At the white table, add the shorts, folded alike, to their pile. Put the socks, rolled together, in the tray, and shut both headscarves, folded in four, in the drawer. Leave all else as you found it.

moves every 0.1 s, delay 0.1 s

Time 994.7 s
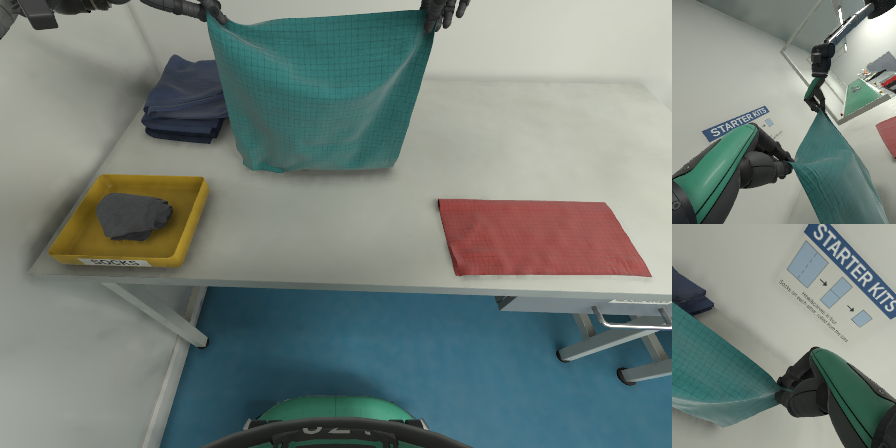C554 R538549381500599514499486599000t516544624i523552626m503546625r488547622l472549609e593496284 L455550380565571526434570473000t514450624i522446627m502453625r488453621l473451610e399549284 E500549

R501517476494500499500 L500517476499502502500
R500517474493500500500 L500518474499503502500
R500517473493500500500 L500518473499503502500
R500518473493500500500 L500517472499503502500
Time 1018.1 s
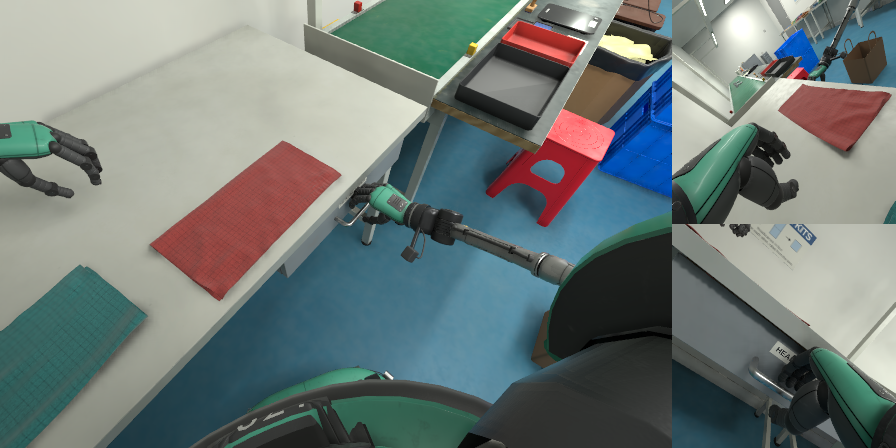C556 R524657364454582535435442550033t515522624i521571625m504570625r487572622l472574609e595584278 L397601334514598510420517443030t515476624i521430625m504431625r488430621l473428609e384553237 E480552

Ri500495500r500494500l501495500
Rt500504500i500495500m500495500r500495500l501495500
Rt500504500i500495500m500495500r500495500l500495500
Ri500495500m500495500r500495500l500495500
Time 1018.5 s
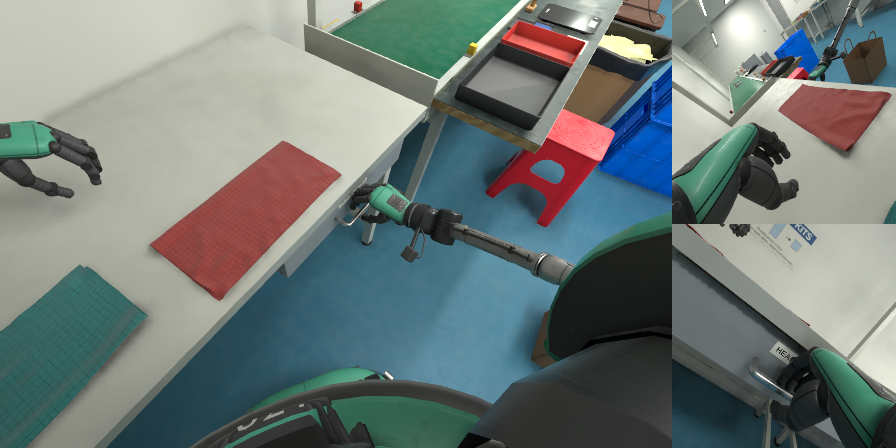C556 R524657364454582535435442550023t515527624i521565625m504565625r487565622l473568609e595584278 L397601334514598510420517443030t515476624i521430625m504431625r488430621l473428609e384553237 E480552

Rt499504500i500495500m500495500r500495500l500495500
Rt499504500i500495500m500495500r500495500l500495500
Rt500504500i500495500m500495500r500495500l500495500
Rt500504500i500495500m500495500r500495500l500495500
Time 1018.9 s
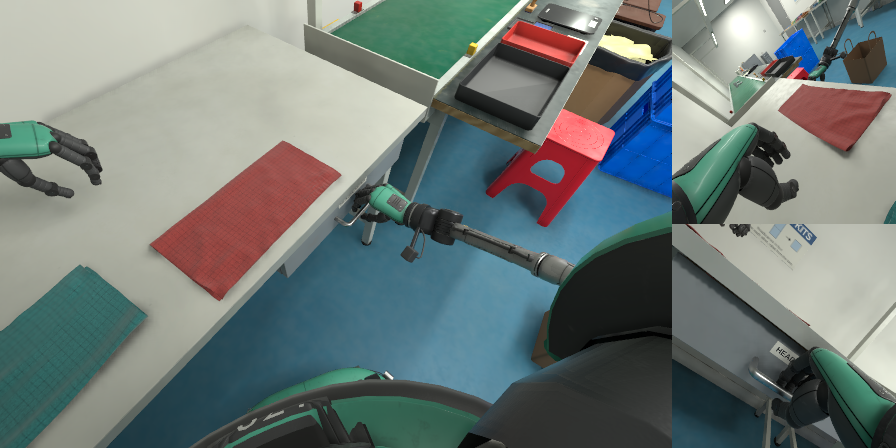C556 R524657364454582535435442550011t515532624i521559625m504558625r487558622l472561609e595584278 L397601334514598510420517443030t515476624i521430625m504431625r488430621l473428609e384553237 E480552

Rt500504500i500495500m500495500r500495500l500495500
Rt500504500i500495500m500495500r500499500l500495500
Rt500505500l501500500
Rt501506498i500496498m500499499r501498499l501499500
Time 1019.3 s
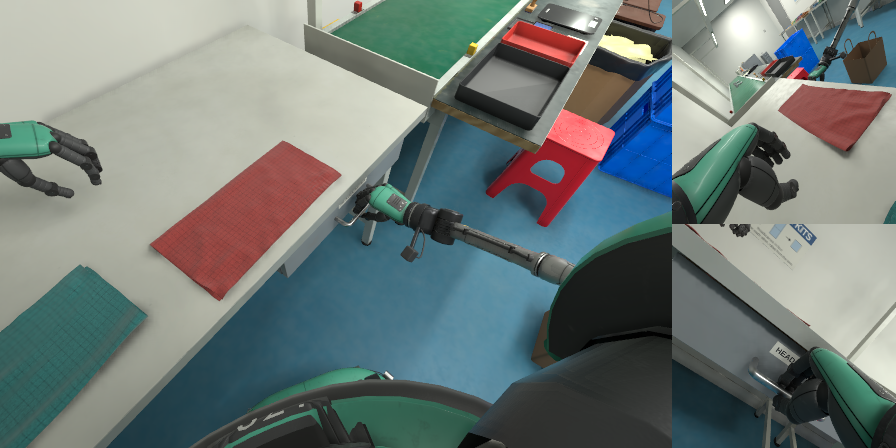C556 R524657364454582535435442550002t515536625i521553626m504552625r487554622l472556610e595584278 L397601334514598510420517443030t515476624i521430625m504431625r488430621l473428609e384553237 E480552

Rt502518493i499490495m501497497r501496498l501498499
Rt503528487i498484492m501494496r501495498
Rt504529486i498483492m501493496r501495498l500497499
Rt504528486
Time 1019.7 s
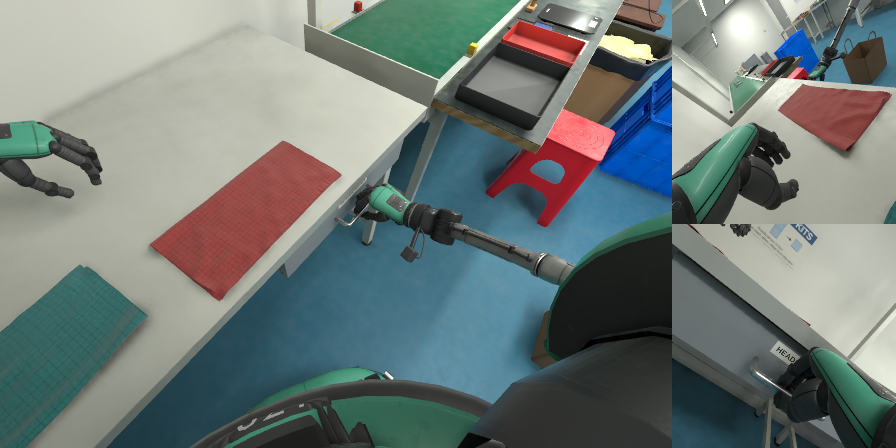C557 R524657364454582535435443549000t515540624i520552625m504550624r488554622l472556609e595584278 L397601334514598510420517443030t515476624i521430625m504431625r488430621l473428609e384553237 E480552

Rl501496499
Rm500495498
Rt503526487
R501497498
R505497496
R510497492
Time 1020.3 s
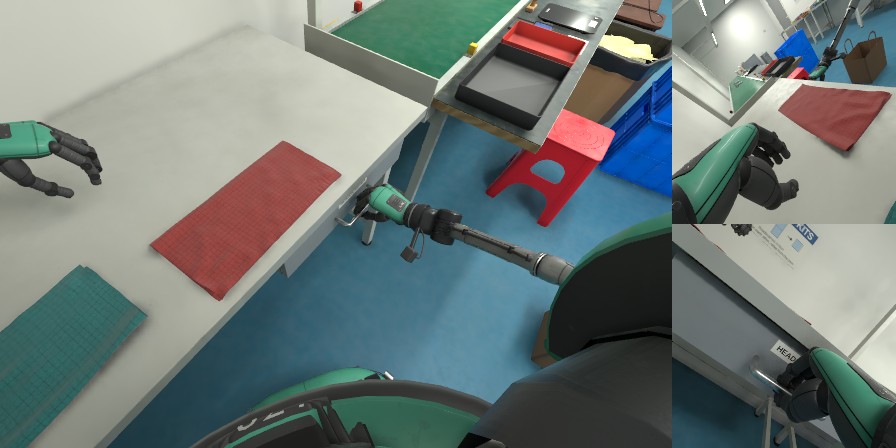C557 R524657364455582535435443549000t516541623i523551625m504549624r488553621l473557610e595584278 L397601334514598510420517443030t515476624i521430625m504431625r488430621l473428609e384553237 E480552

R517498487
R522498483r500495498l501494498
R525498480e516495481
R526498480
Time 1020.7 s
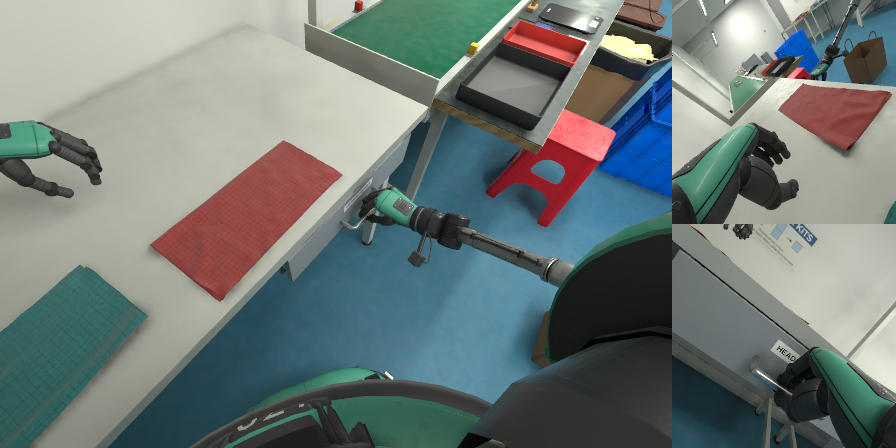C557 R528657361455582535435443549000t516541623i523552625m504549624r488553622l473557610e599582275 L397601334514598510420517443030t515476624i521430625m504431625r488430621l473428609e385553237 E480552

R526498480
R525498481
R525498481
R525498481
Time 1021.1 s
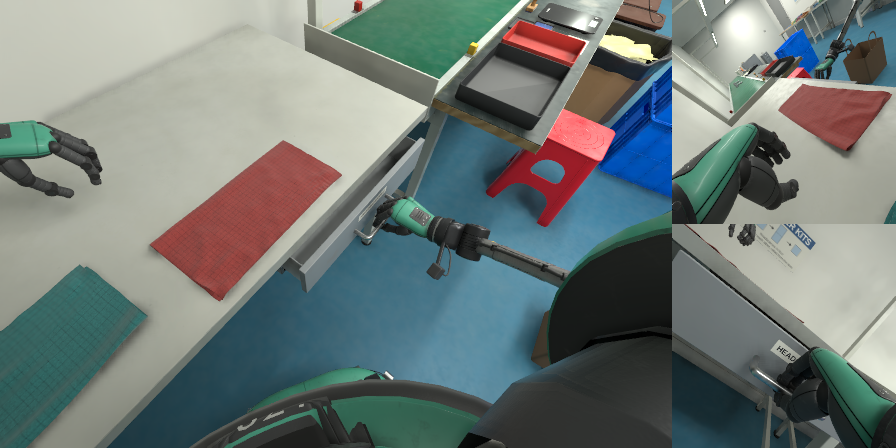C557 R536657354454582535434443549000t516541623i523552625m504549624r487553622l473557609e604580269 L397601334514598510420517443030t515476624i521430625m504431625r488430621l473428609e384553237 E480552

R526498481
R526498481
R526498481
R525499481
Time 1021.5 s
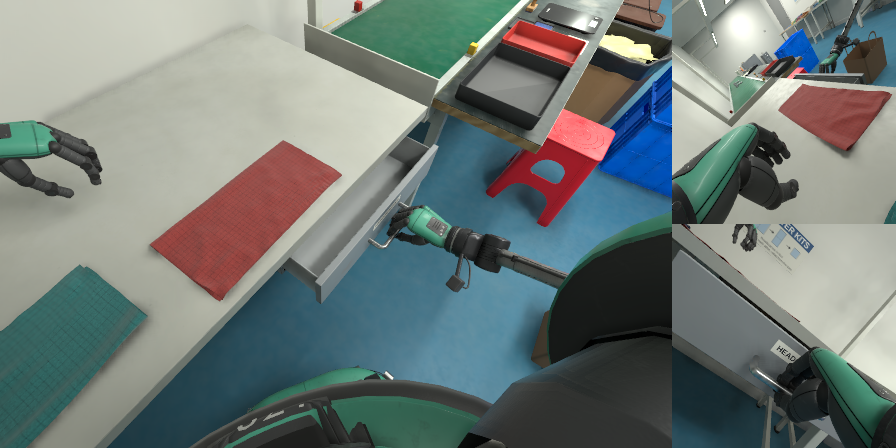C557 R545657348454582535434443549000t516541623i523552625m504549624r487553622l473557609e608577264 L397601334514598510420517443030t515476624i521430625m504431625r488430621l473428609e384553237 E480552

R525499481
R525499481t503525488i496482492m500496498r501495498l502494498
R522499484
R518499487
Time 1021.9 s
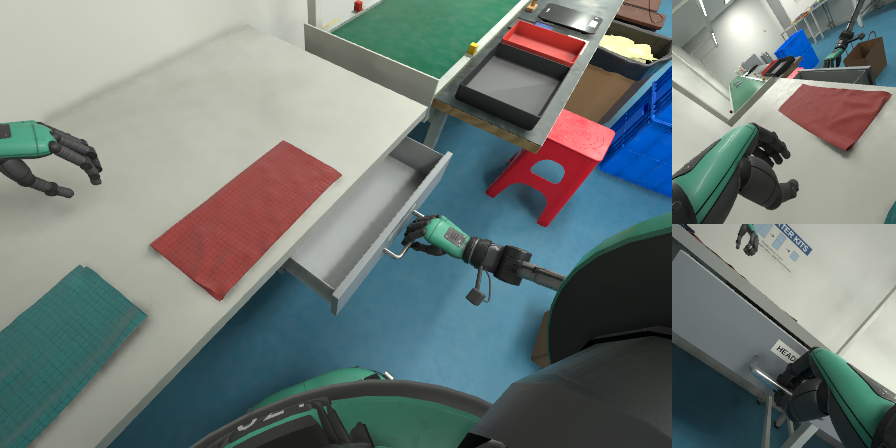C557 R553657342454582535434442549000t516541623i523552625m504549624r487553622l473557609e612574259 L397601334514598510420517443030t515476624i521430625m504431625r488430621l473428609e384553237 E480552

hold
Ri497481491r501494497l501495498
hold
hold
R510499494
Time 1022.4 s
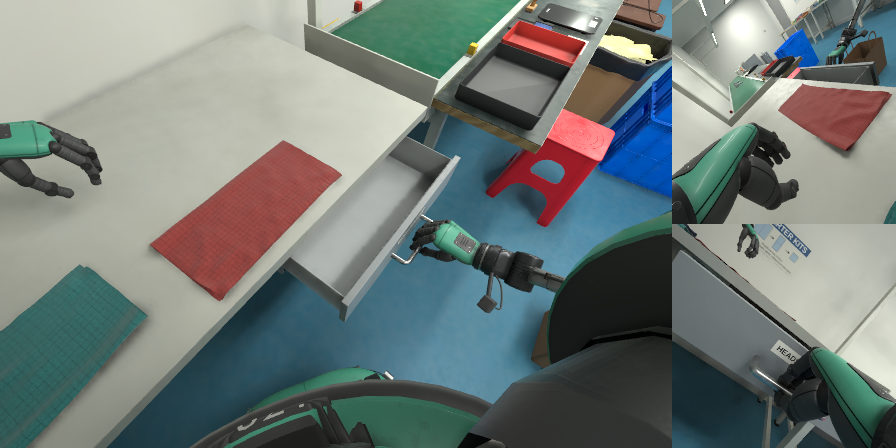C557 R556657339454582535434442549000t516541623i521552625m504549624r488553622l473557609e613573258 L397601334514598510420517443030t515476624i521430625m504431625r488430621l473428609e384553237 E480552

R515499490
R518499487
R518499488
R518499488
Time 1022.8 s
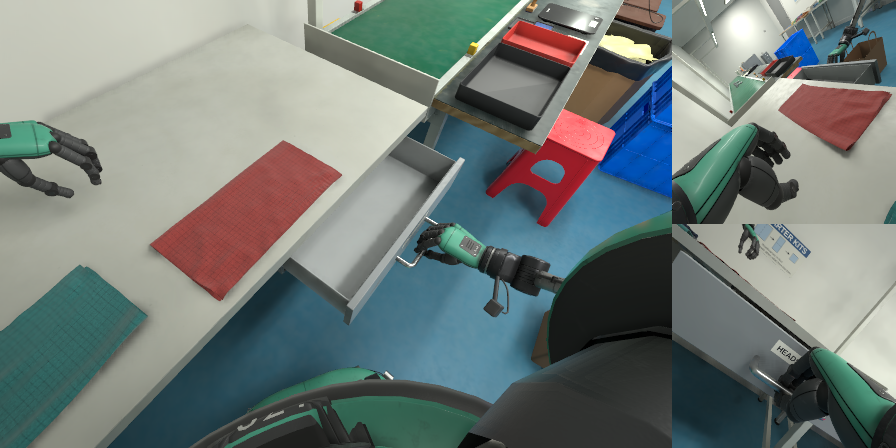C557 R560657337454582535434442549000t516541623i521552626m504549624r488553622l473557609e614571256 L397601334514598510420517443030t515476624i521430625m504431625r488430621l473428609e385553237 E480552

R518499488
R518499488
R518499488
R519499488
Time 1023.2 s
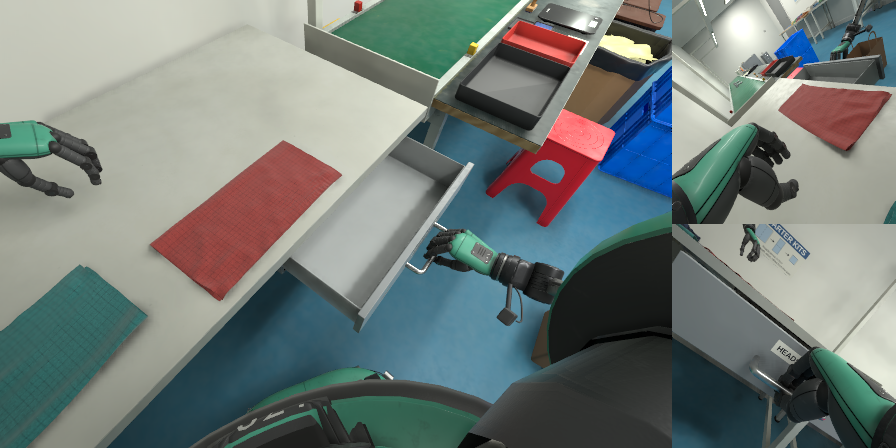C557 R565657333454582535434442549000t516541623i521552626m504549624r488553622l473557609e616569254 L397601334514598510420517443030t515476624i521430625m504431625r488430621l473428609e384553237 E480552

R518499488
R513499492
Rt503524489m500497498l501496499
R505499498
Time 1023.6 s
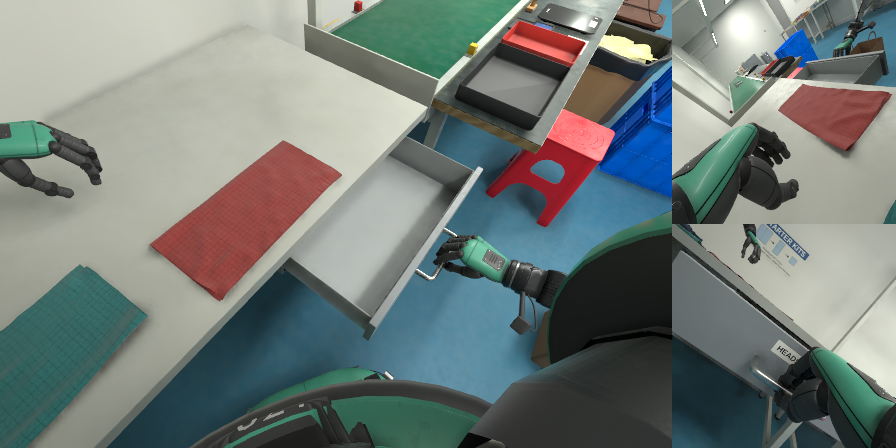C557 R569658329454582535434442549000t516541623i521552625m504549624r488553622l473557609e617567253 L397601334514598510420517443030t515476624i521430625m504431625r488430621l473428609e384553237 E480552

hold
Rt502525488i498480490m501495498
R507498496
R512498493
R515498490
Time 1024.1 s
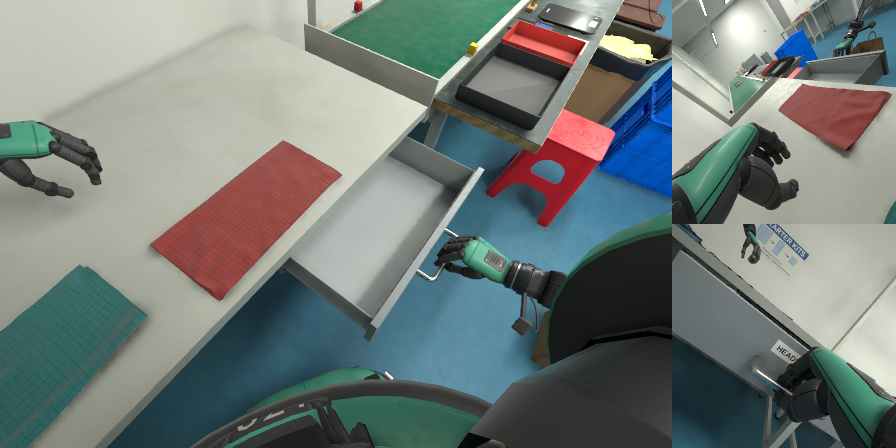C557 R570657329454582535434443549000t516541623i522552625m505549625r488553622l473558609e617567252 L397601334514598510420517443030t515476624i521430625m504431625r488430621l473428609e384553237 E480552

R517498489
R517498489
R517498489
R514498491
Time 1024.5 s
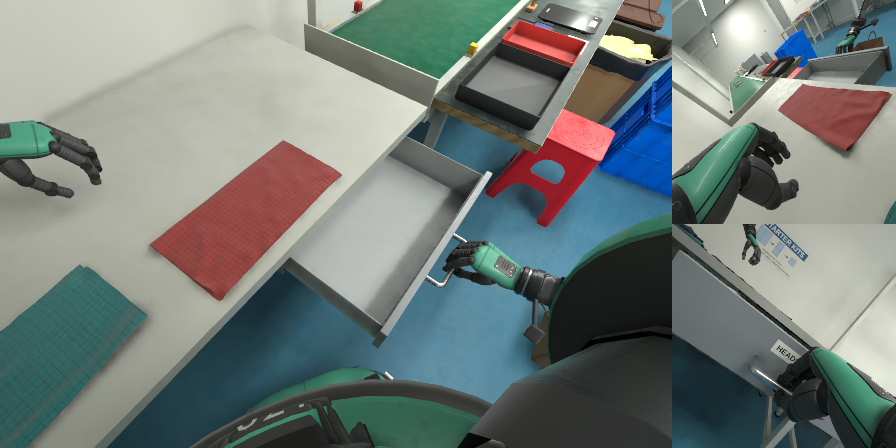C557 R574657325454582535434442549000t516541623i523552625m505549625r488553622l473558609e618566251 L397601334514598510420517443030t515476624i521430625m504431625r488430621l473428609e384553237 E480552

R510498494
hold
hold
hold
R510499494
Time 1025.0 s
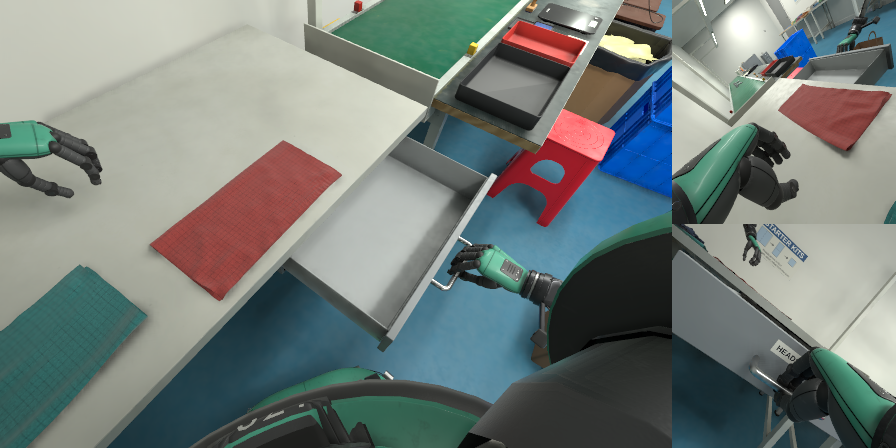C557 R576658324454582535434442549000t516541623i523552625m505549625r488553622l473558609e618565250 L397601334514598510420517443030t515476624i521430625m504431625r488430621l473428609e384553237 E480552

R516499489
R521498486t502524489m500496498l500495498
R520498487
R514498491
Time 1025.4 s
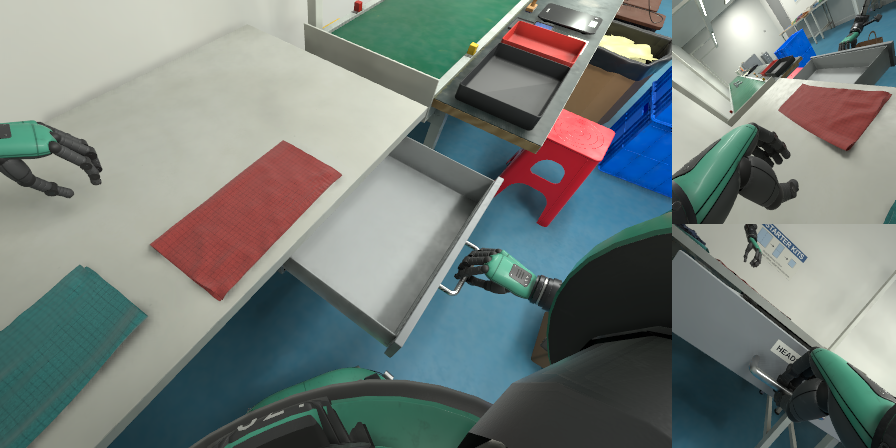C557 R581658320454582535434443549000t516541623i523552625m505549625r488553622l473557609e619564249 L397601334514598510420517443030t515476624i521430625m504431625r488430621l473428609e384553237 E480552

R509499495
hold
hold
R503498499t502519492i497485494m500498499r500496498l500497499
R501498500t500506498i499495498m500499500r500499499l500499500
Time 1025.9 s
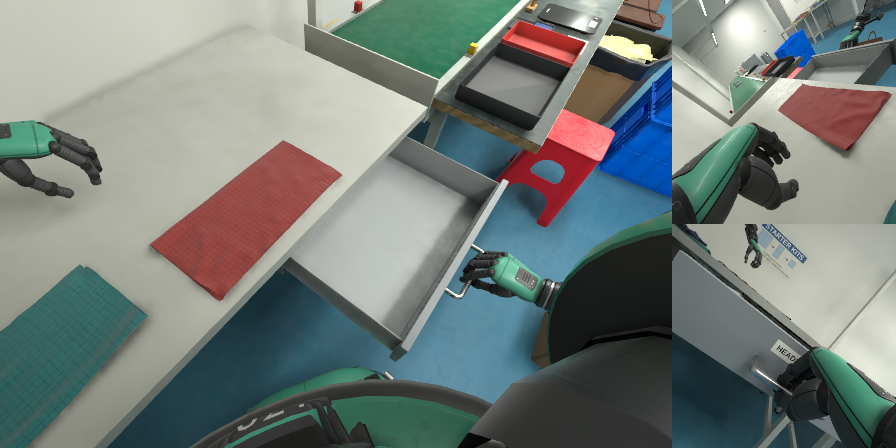C557 R582658319454582535434442549000t516541623i523552625m504549625r488552622l473557609e619563249 L397601334514598510420517443030t515476624i521430625m504431625r488430621l473428609e385553237 E480552

Rt500499500i500501500m500501500r500501500l500501500
Rt500499500m500501500r500501500l500501500
R501498500500501500500t500499500i500501500m500502500r500502500l500502500
R501498500t500498500i500501500m500502500r500502500l500502500
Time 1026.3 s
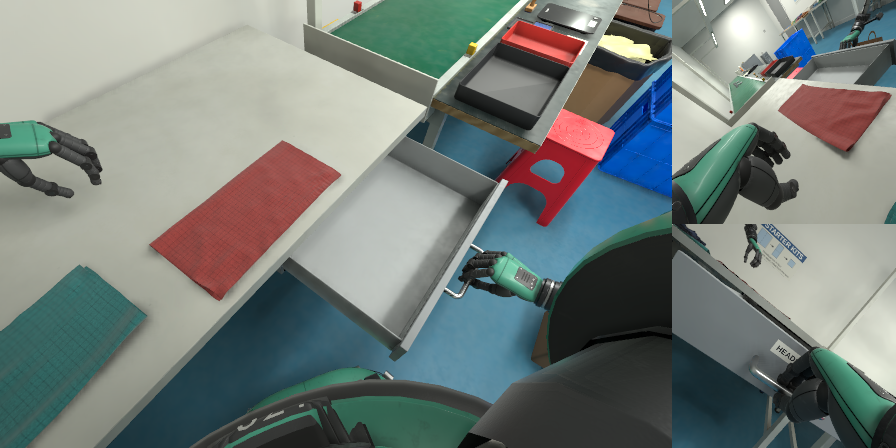C557 R582657319454582534434443549000t516539624i523554626m504550625r488554622l473559609e619563249 L397601334514598510420517443030t515476624i521430625m504431625r488430621l473428609e384553237 E480552

Rt500494500i500508500m500507499r500507500l499505500
Rt499486500i500511499m500517499r500513499l500508500
Rt499485500i499515499m500515499r501510499l500509500
Rt499491501i499509500m500512501r500509500l499508500
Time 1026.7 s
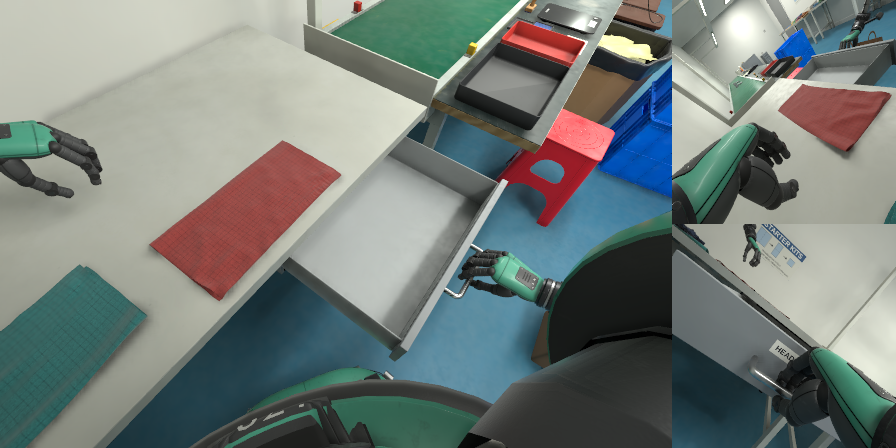C556 R582657320455582535435443550011t516533624i523560626m504558624r487562622l473564609e619563248 L397601334514598510420517443030t515476624i521430625m504431625r488430621l473428609e384553238 E480552

Rr500504500
Rt500501500i499501500m500502501
R502497498t500501500i499500500
R505491496
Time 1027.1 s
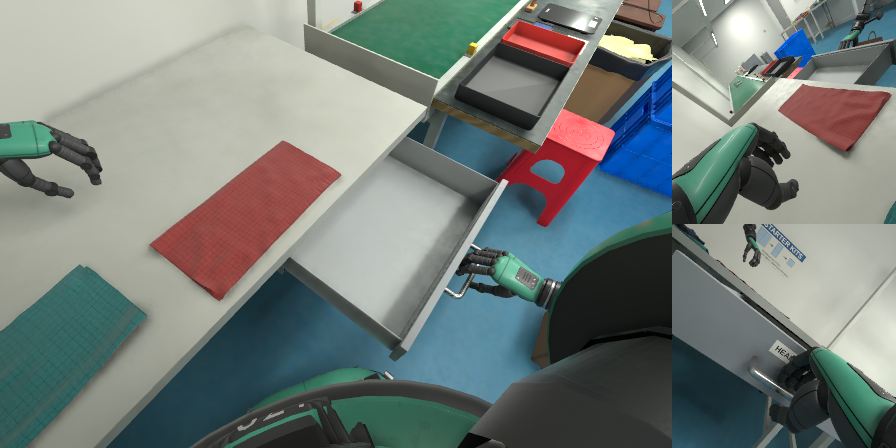C557 R582657320455582535435443550031t515524624i522569625m504570625r488570621l472572609e619563248 L397601334514598510420517443030t515476624i521430625m504431625r488430621l473428609e384553237 E480552

R507486494
R508484494
R508485494
R508485494
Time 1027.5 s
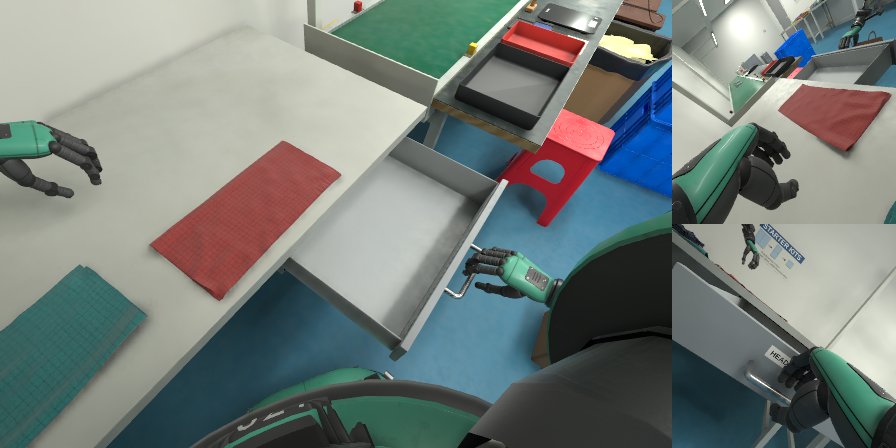C556 R585653317455582535435443550030t515524624i521570625m504570625r488570621l472572609e621558247 L397601334514598510420517443030t515476624i521430625m504431625r488430621l473428609e384553237 E480552

R508484494
R508484494
R506488495
R503494497
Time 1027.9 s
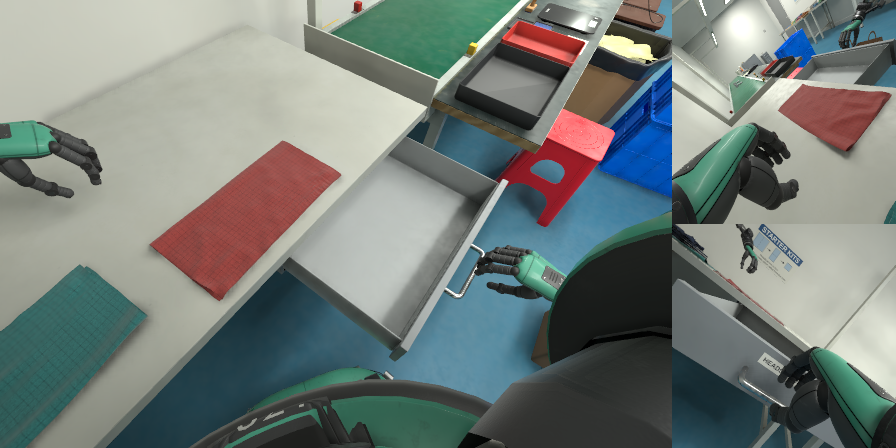C557 R588646315455582535435443550030t515524624i521570625m504570625r488570621l472572609e624551245 L397601334514598510420517443030t515476624i521430625m504431625r488430621l473428609e384553237 E480552

hold
hold
hold
Re498504493
R500499500e494512481
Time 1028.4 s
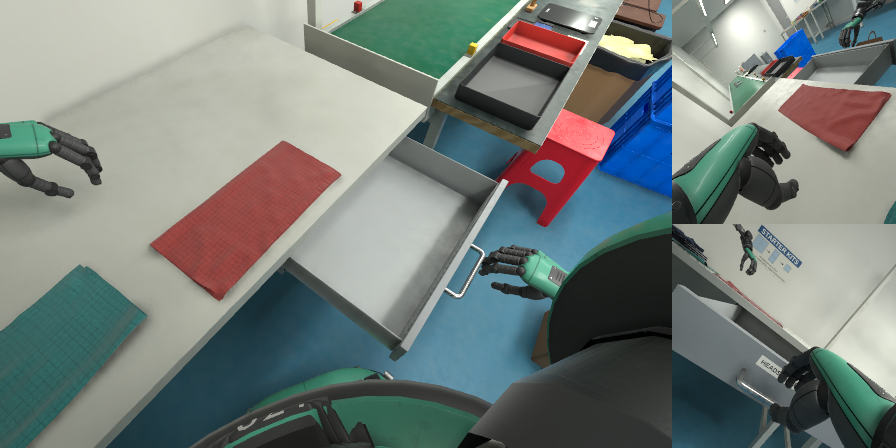C557 R588645314454582535435443550030t515524624i521570625m504570625r488570621l472572609e624550245 L397601334514598510420517443030t515476624i521430625m504431625r488430621l473428609e384553237 E480552

Re489521472
Re486525471
R500500500e483526473
Re481527475
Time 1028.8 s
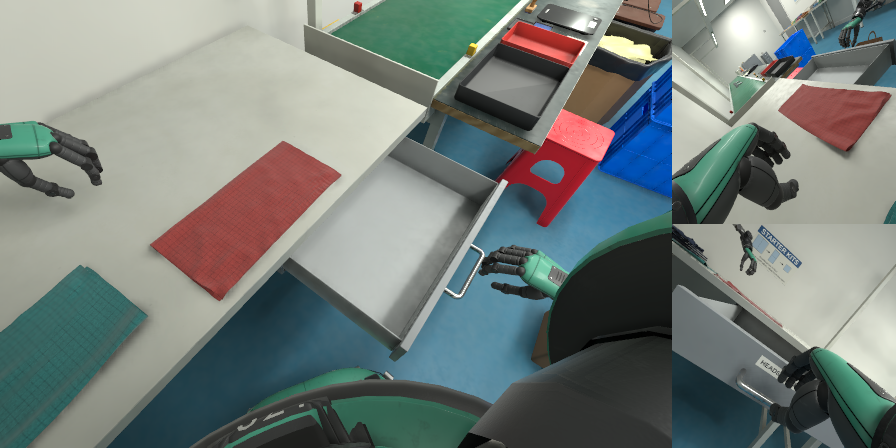C556 R589645314454582535435443550030t515524624i521570625m504570625r488570621l472572609e620557236 L397601334514598510420517443030t515476624i521430625m504431625r488430621l473428609e384553238 E480552

Re479527478
Re476528480
R499499500e473529483
Re471530487
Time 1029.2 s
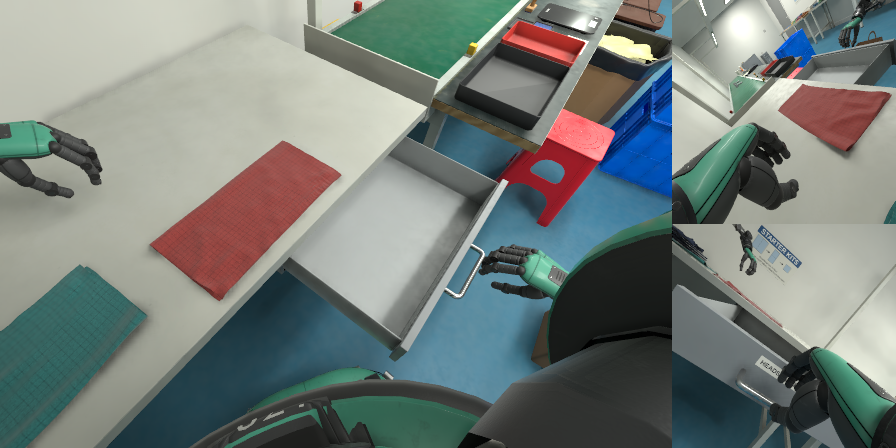C556 R589645314455582535435443550030t515524624i521570625m504570625r488570621l472572609e612568226 L397601334514598510420517443030t515476624i521430625m504431625r488430621l473428609e384553237 E480552

Re469531491
R500500501e467531495
R500499501t500497500i500503500m500502500r500503500l500503500e468529498 L501500500t500503500i500497500m500496500r500497500l500497500
R499492501499497499500t500492500i500508500m500508500r500508500l501508500e483515499 L506500503500499500500t500509500i500491500m500491500r500491500l500492500
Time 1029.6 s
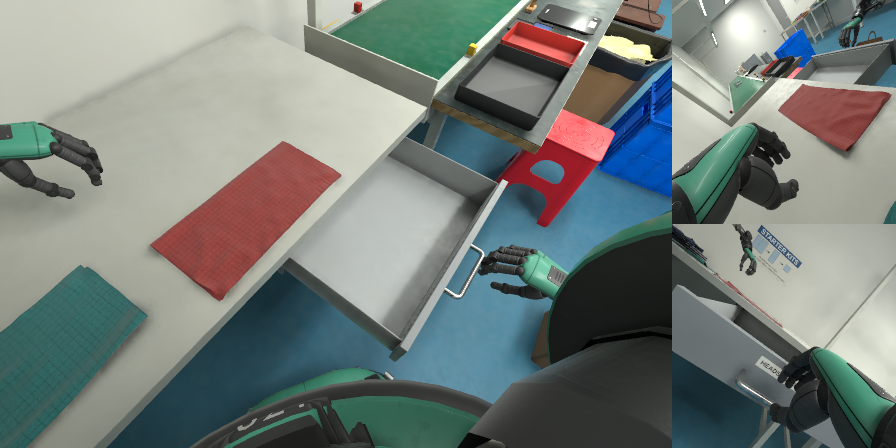C556 R589645315455582535435443550030t515524624i521570625m504570625r488570621l472572609e599580222 L397601334514598510420517443030t515476624i521430625m504431625r488430621l473428609e384553238 E480552

R497483501498495498500t500486500i500513500m500513500r500513500l501510500e500500499 L512500505500498501500t500514500i500486500m500486500r500488500l500489500
R496477502498493497500t500483500i500516500m500516500r500514501l501513500 L517500507500497501500t500517500i500484500m500484500r500486500l500483499
R495476503498493496500t500483500i500516500m500516500r500516500l500514499 L517500507500497501500t500516500i500485500m500484500r500484500l500484498
R494476503498492496500 L518502507499497501500i500490500
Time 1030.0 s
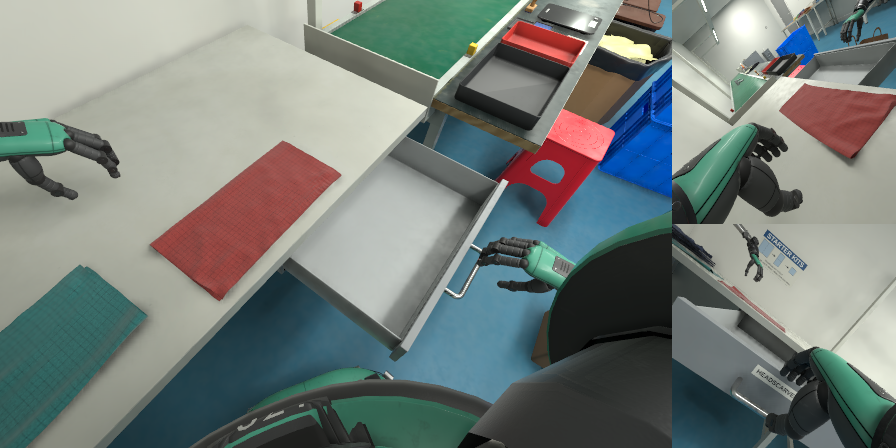C556 R588638315455584530430446547061t515509625i521585626m504585625r488585622l473586609e597582222 L402601336513599510421517441062t515492624i521414626m504414625r488416622l472412609e384553238 E480552

R492475504497491496500 L518502508499497501500m500495500
R490475504497491496500l499503499 L519501509500496501500
R488475505498491496500 L519501508500496501500
R487477505498491496500 L519502508499497500500
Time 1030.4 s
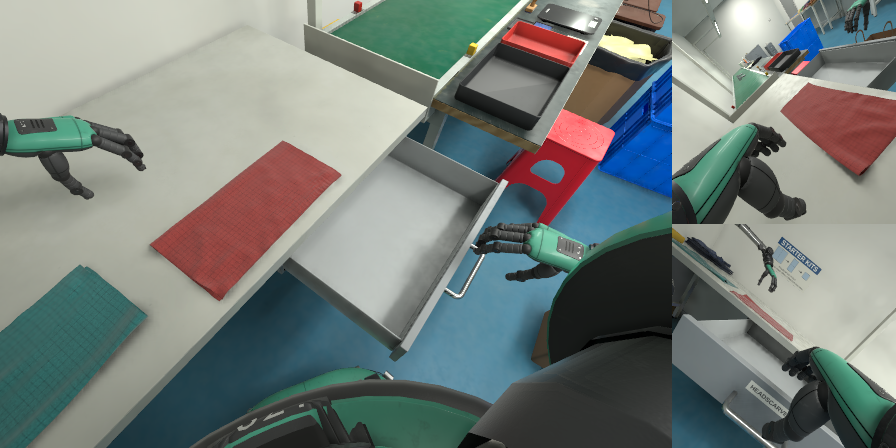C557 R584629316457588521422452540078t515500624i521593626m504593625r488593621l472594607e603577222 L409602339511599510424515437078t515500624i521407626m504407625r488406622l472405607e385554239 E480552

R486479506498490496500 L519502508499497500500
R485482506498489496500 L519503508500496501500
R483485507499489496500 L519503508500496501500
R479487507499488495500 L519503508499497501500
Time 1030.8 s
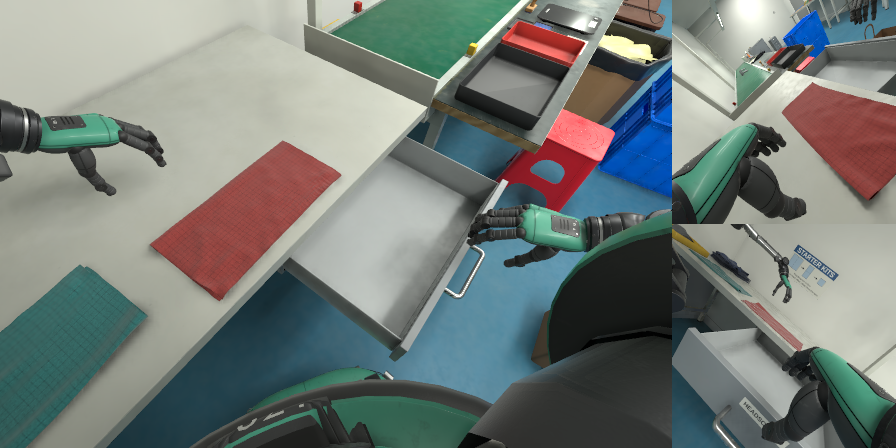C556 R578621318460591513414458529078t515500624i521593626m504593625r488593621l472595607e609572227 L417603342510599509427514433078t515500624i521407626m504407625r488406622l472405607e387555241 E480552

R475489507499488495500e509497521 L519503509499497501500e504498509
R468491508499487495500 L519504508500497501500
R462491509499487495500 L518504508500496501500
R457491509499486495500 L518504507
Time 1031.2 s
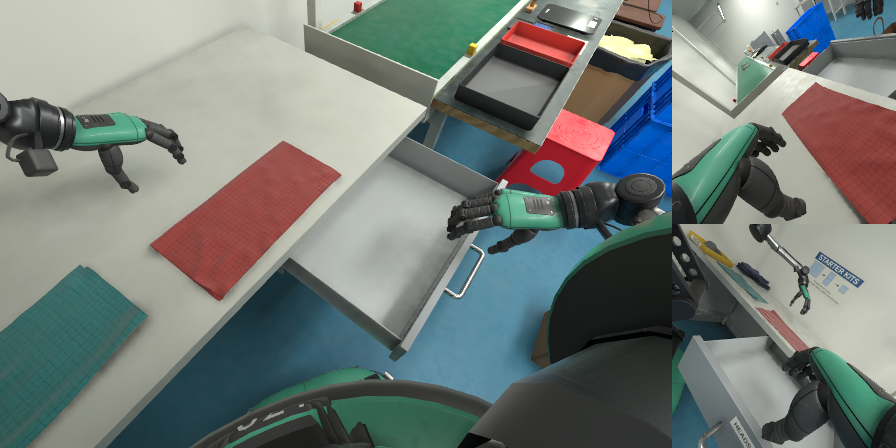C556 R567617321465594505407465514078t515500624i521593626m504593625r488593621l472595607e613571235 L424605346508599509430512430078t515500624i521407626m504407625r488406622l472405607e388555245 E480552

R452491509500486495500 L517504507499497501500
R448492510500485495500 L516505507499497501500
R445492510501485495500 L516504507499497500500
R445492510501485496500 L515505506500497500500
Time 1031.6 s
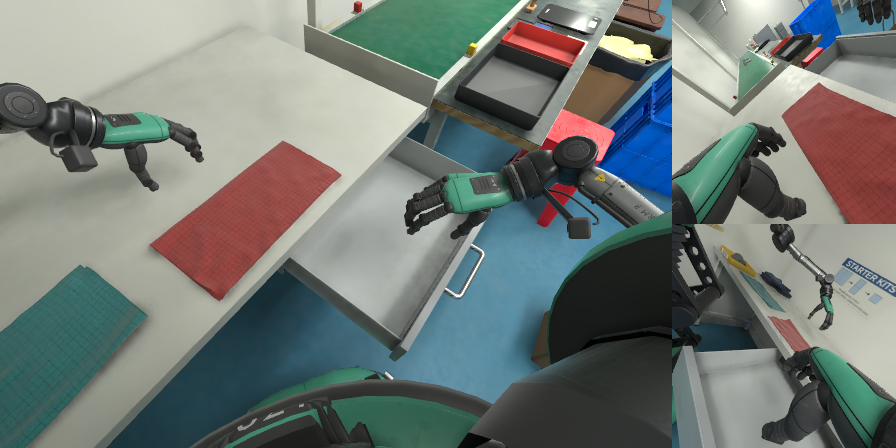C556 R548614325473596498404473495078t515500624i521593626m504593625r488593621l472595607e616568252 L431606349507599508433510427078t515500624i521407626m504407625r488406622l472405607e390556248 E480552

R445493509501486496500e488499555 L514505506500497501500
R445494509501486496500e477511551 L513505505
R444495509502486496500e466522547 L513504505499498500500
R446495509502486497500e458526542 L512505505499498500500
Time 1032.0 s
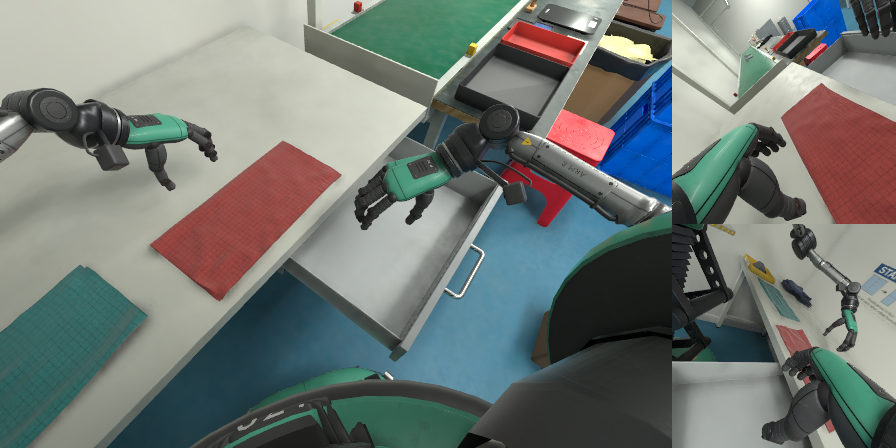C556 R527612328480598494405479476078t515500624i521593626m504593625r488593621l472595607e613567274 L437609351506600507435509425078t515500624i521407626m504407625r488406622l472405607e393557251 E480552

R449495508502486497500 L511506505499498501500
R454496507502486497500 L510505504500498501500
R459498506502486497500 L510506504500498501500
R465499505502487498500 L510506504500498500500
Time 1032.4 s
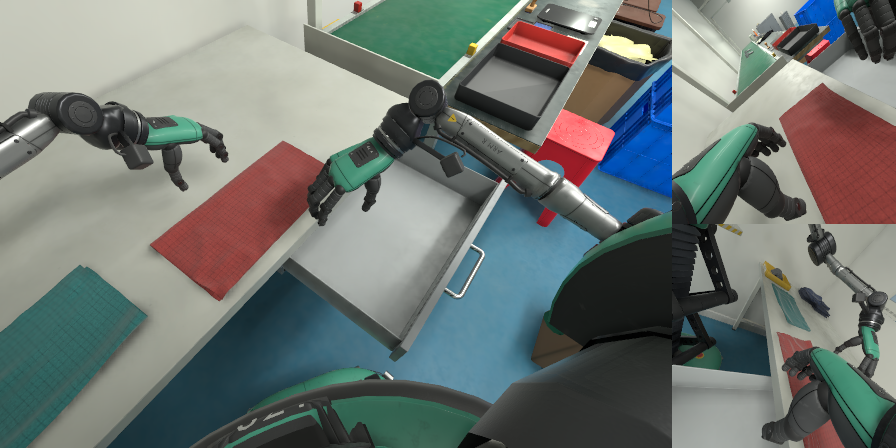C556 R508611331487599493411485457078t515500624i521593626m504593625r488593621l472595607e595576290 L441611353505600506437508422078t515500624i521407626m504407625r488406622l472405607e395557254 E480552

R469499504502488498500 L510507504
R473501504502489498500 L508507503499498500500
R475503504502489499500 L508507503
R476505504501490499500 L507507503500498501500
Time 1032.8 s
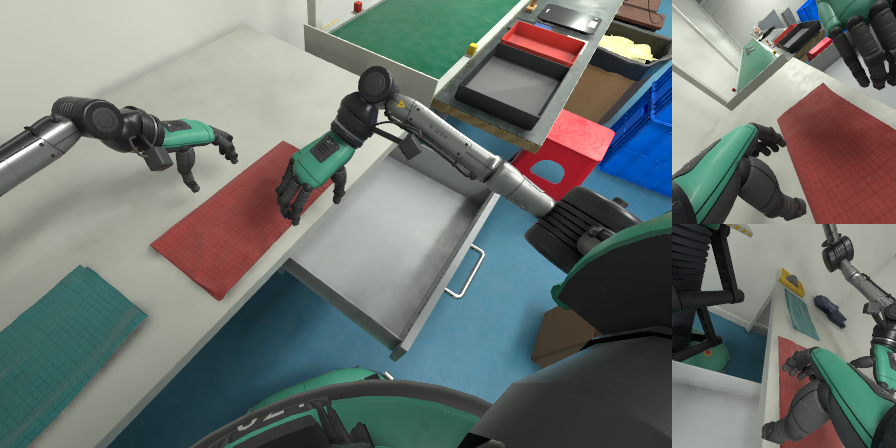C556 R496611333491599493419489443078t515500624i521593626m504593625r488593621l472595607e581578299 L445614354505600505439507421078t515500624i521407626m504407625r488406622l472405607e397559256 E480552

R478506503502490499500 L508507502500499501500
R479507503502490498500 L507507502
R481508503502491499500 L506507502500499500500
R483508503501491499500 L505507502
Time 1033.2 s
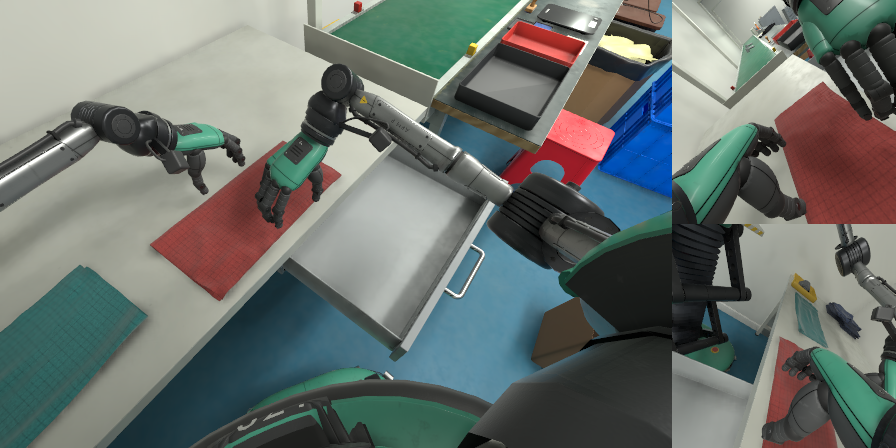C556 R487614335494600494428492431078t515500624i521593626m504593625r488593621l472595607e569577304 L447617356504600505440506420078t515500624i521407626m504407625r488406622l472405607e399560258 E480552

R485509502501492499500 L505507502499499500500
R486509502501492499500 L505507502
R488509502502493499500 L504507501
R490508501501493500500 L503506501500499501500
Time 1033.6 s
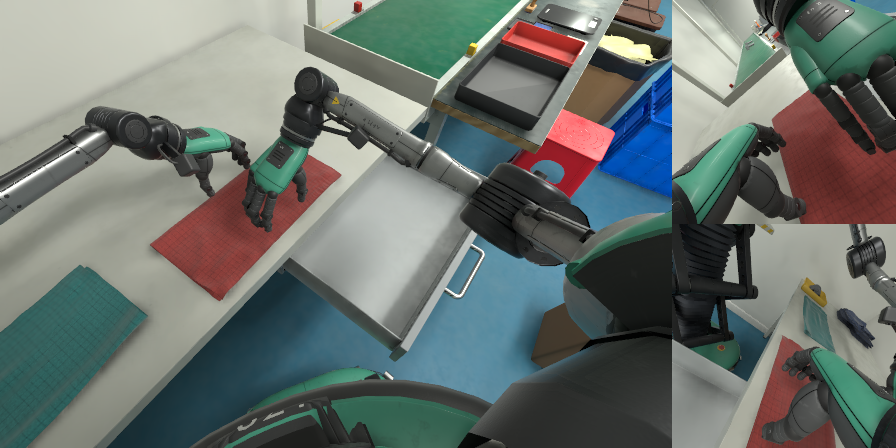C556 R481618336496600495436493424078t515500624i521593626m504593625r488593621l472595607e560576307 L449620356504600504441506419078t515500624i521407626m504407625r488406622l472405607e401561259 E480552

R491507501501494500500 L502505501e501498502
R494505500501496500500
L500501500
R500500500
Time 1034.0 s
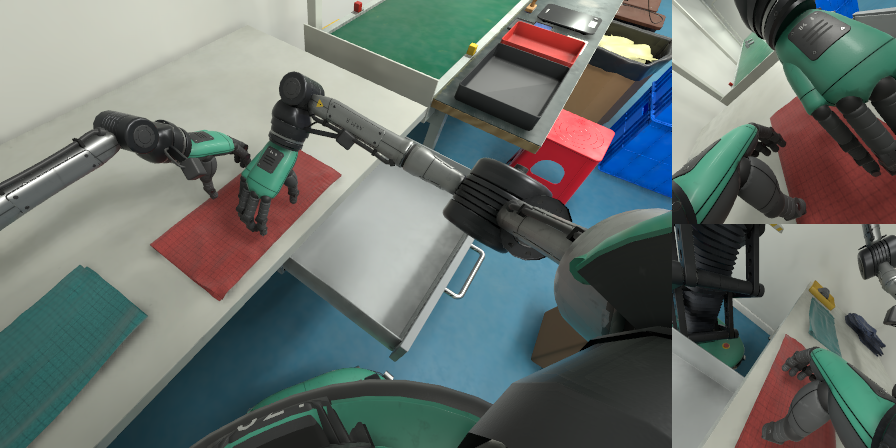C556 R478620336497600496442495419078t515500624i521593626m504593625r488593621l472595607e554575308 L450622357503600504442505419078t515500624i521407626m504407625r488406622l472405607e402561260 E480552

R500500500500500500500
hold
hold
R500502500 L500502500
R500504500 L501505500
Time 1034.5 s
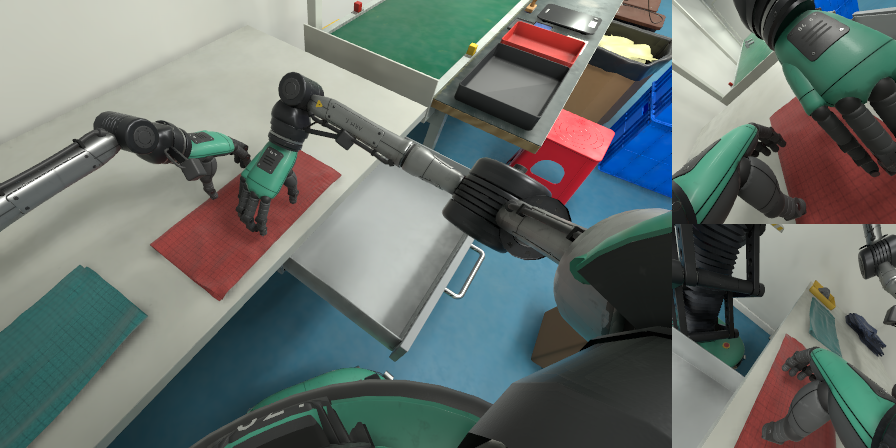C556 R478621336497600496442495419078t515500624i521593626m504593625r488593621l472595607e554575308 L450622357503600504442505419078t515500624i521407626m504407625r488406622l472405607e402561260 E480552

R500508500 L501508500499500500500
R500510500 L500510500499500501500
R500512499501500499500 L500512500499500501500
R500512499 L500512500
